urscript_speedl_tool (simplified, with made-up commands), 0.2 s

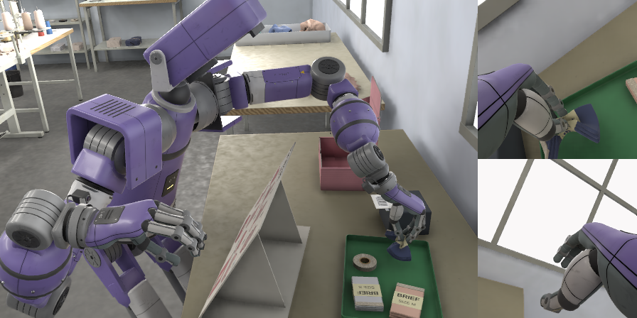R -105 427 601, 73 68 1, 66 -71 -25, 52, tips 15 13 125, 21 80 125, 4 80 126, -13 81 122. L 376 708 1001, -1 100 -9, -98 0 19, 2, tips 16 -36 124, 22 -53 125, 4 -54 125, -13 -48 122. Base. Camera 1579, -2 43 90, 100 5 0

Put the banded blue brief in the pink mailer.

right: speedl(in_tool([0.000, 0.000, 0.000, 0.00, 0.00, 0.00]), a=5)
right: rq_move(116)
right: set_thumb([0.000, 0.000, 0.000])
right: set_index([0.000, 0.000, 0.000])
right: set_middle([0.000, 0.000, 0.000])
right: set_ring([0.000, 0.000, 0.000])
left: speedl(in_tool([0.006, 0.000, -0.064, 0.00, 0.00, 0.00]), a=5)
left: rq_move(255)
left: set_thumb([0.000, 0.000, 0.000])
left: set_index([-0.002, 0.005, -0.002])
left: set_middle([0.003, 0.006, 0.003])
left: set_ring([0.000, 0.000, 0.000])
set_base([0.000, 0.000, 0.00])
